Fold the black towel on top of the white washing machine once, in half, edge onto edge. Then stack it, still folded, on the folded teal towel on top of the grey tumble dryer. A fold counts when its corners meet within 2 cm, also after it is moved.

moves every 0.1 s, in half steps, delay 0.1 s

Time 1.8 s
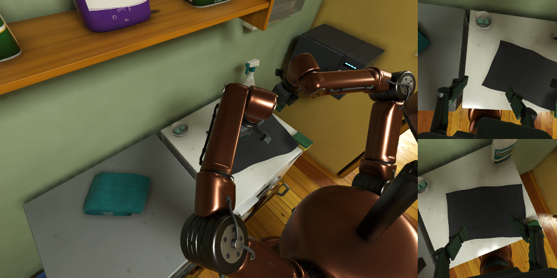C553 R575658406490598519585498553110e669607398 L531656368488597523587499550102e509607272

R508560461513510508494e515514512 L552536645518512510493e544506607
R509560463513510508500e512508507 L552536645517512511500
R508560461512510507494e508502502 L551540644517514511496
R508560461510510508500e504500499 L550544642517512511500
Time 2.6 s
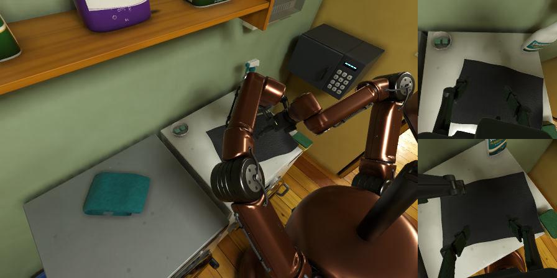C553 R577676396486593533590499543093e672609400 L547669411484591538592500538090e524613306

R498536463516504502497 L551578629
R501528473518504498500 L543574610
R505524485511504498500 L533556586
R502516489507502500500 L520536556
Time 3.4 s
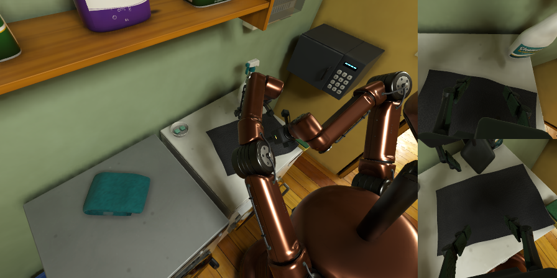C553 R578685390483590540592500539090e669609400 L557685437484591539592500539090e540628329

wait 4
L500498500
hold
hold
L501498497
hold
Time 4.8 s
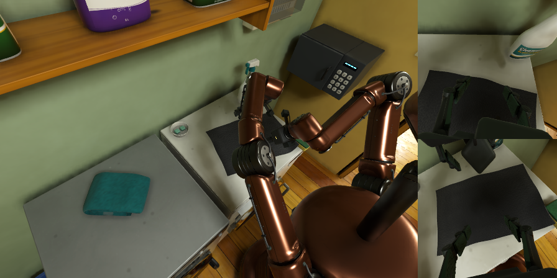C553 R578685390483590540592500539090e669609400 L557685438483590540592500539090e540628329

R502548496e488508508 L501548497501500502500
R502562496 L501564497e488512500
R502572496 L502572496e491514504
R501574494e475510509 L502572496e489514505
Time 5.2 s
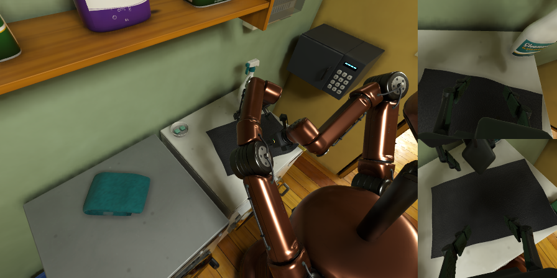C553 R578692389483590540592500539090e667610401 L557692437483590540592500539090e539630329

R501562494e479468471 L502560496
R499550491497498499500e476412413 L501548497
R501532494e474368354 L502532496
R504516499500500500500e480382363 L502518496502498499500
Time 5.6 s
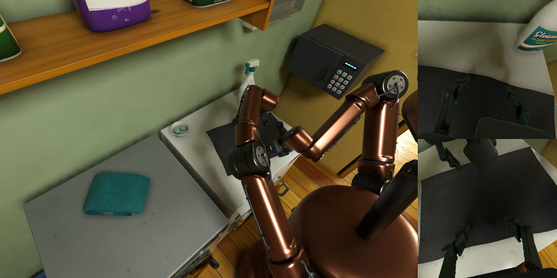C553 R578703389483590540592500540090e663607398 L558702437483590540592501539090e538632330

R506504506501502502500e490424404
hold
hold
hold
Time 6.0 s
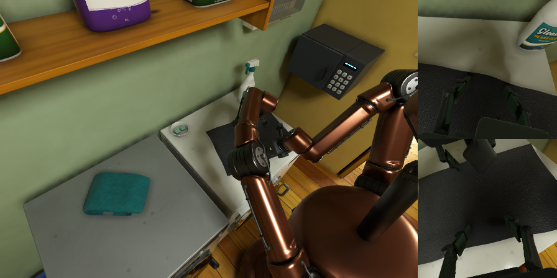C553 R578704389483590540592500539090e660592381 L558704437483590540592500540090e538633330

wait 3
R500500500 L500500500
R500502500 L498502501
L499506503
R498504501 L498508504
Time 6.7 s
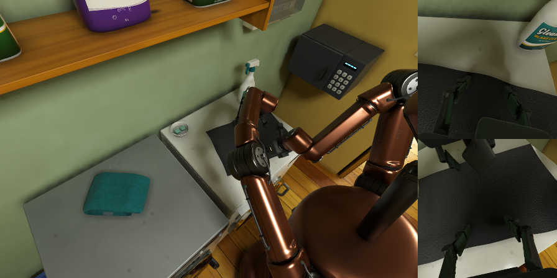C553 R578704389483590540592500539090e660592381 L558704437483590540592500540090e538633330

R498504501500500500488 L499508503500500500489
L498506501
L498506501
hold
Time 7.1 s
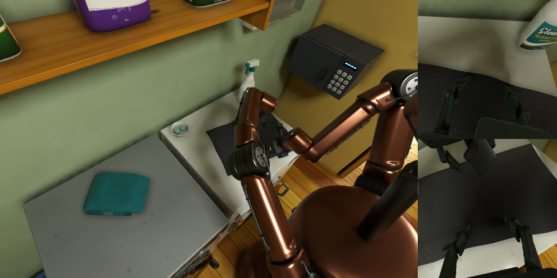C553 R578704389483590540592500539088e660592381 L558704437483590540592500540089e538633330

R501506502 L498508501
hold
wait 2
R501506502499500498490 L498508501500500500490
R501506502500500500490 L498508501500500500490
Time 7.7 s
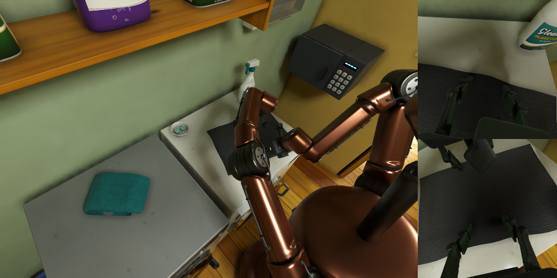C553 R578704389483590540592500539079e660592381 L558704437483590541592500540079e538634330

R501506502500500500490 L498508501500500500490
L498510501500500500490
R501506502499500498497 L500510500
hold
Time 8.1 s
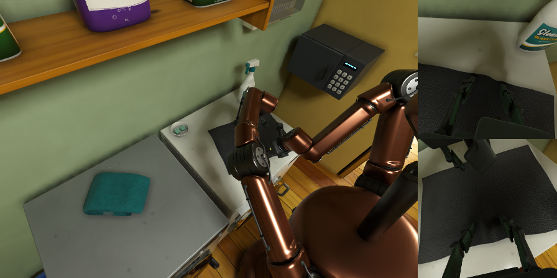C553 R578704389482590540592500539068e660592381 L557704437482590541592500540066e538633330

hold
hold
R503508501500500500490 L500510500497500499490
hold
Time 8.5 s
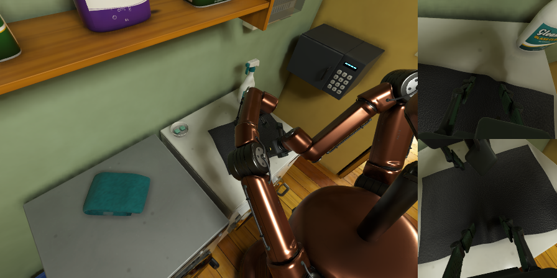C553 R578704389483590540592500539067e660592381 L557704437482589541592500540065e538633330

R503508501 L500510500
R503508501499502498497
hold
hold
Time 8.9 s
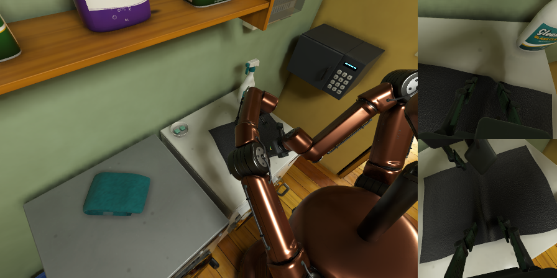C553 R578704389482590541592500539056e660592381 L558704437482590540592500540057e538633330

R503508501499500498490 L500510500500502500490
L500510500500502500490
L500510500500500500490
R501508502499500498497 L498510501500500500490
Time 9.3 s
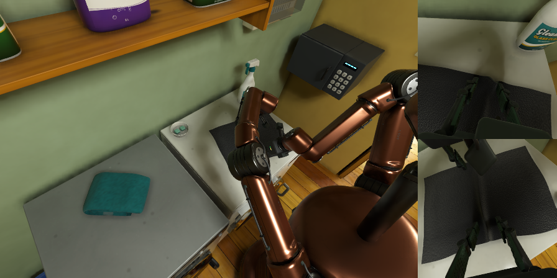C553 R578703389483590540592500539047e660592381 L558704437483590541592500539049e538633330

hold
hold
R503506501499500498490 L497510499497500499490
hold
